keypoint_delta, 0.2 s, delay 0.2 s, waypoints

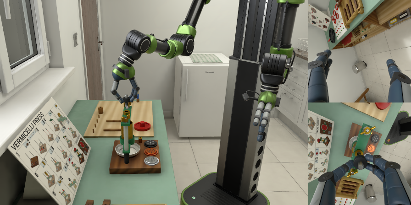R -110 395 1030, 6 100 3, 90 -6 44, 23, tips 0 -20 145, 12 21 147, -12 19 146. L 365 425 819, -34 70 -63, 33 71 62, 126, tips 0 75 145, 12 -74 147, -12 -74 147. Base. Camera 683, 0 37 93, 100 -1 0

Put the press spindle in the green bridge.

R500505500513500506487502494t500512496i500488496m500490496 L500500500m500499500 B500500500
